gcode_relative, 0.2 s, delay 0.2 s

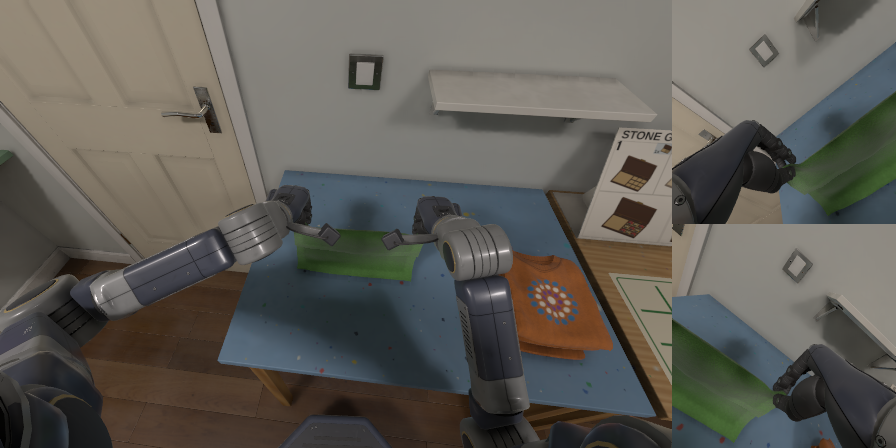R 500 -160 983, 29 -1 -96, 96 -1 29, 0, tips 14 33 125, 22 47 124, 6 49 124, -10 43 56, -22 42 51. L 513 90 989, 29 -4 -96, -95 13 -29, 0, tips 16 -37 125, 25 -52 126, 6 -52 125, -10 -43 56, -22 -42 51. Base. Camera 110 3 1461, 64 2 -77, 4 -100 0

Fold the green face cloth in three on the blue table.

T1 G91 G1 X11.6 Y0.0 Z-12.5 A0.0 B0.6 C0.0 S0.0
T2 G91 G1 X11.5 Y-0.2 Z-12.5 A0.5 B1.2 C0.0 S0.1
